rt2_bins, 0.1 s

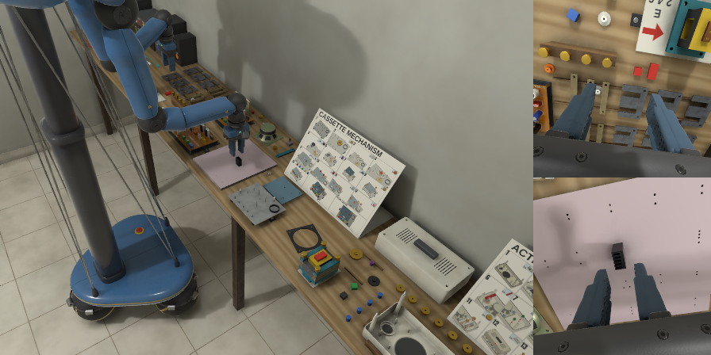R 443 -239 65, 0 0 -100, -100 -2 0, 30. L 446 369 181, 0 0 -100, 0 100 0, 60. Base. Camera -253 -1360 1068, 46 60 -65, 82 -58 4

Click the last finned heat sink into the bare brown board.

0 128 125 127 128 128 128 175 128 128 128 128 128 128 93 128 128 128
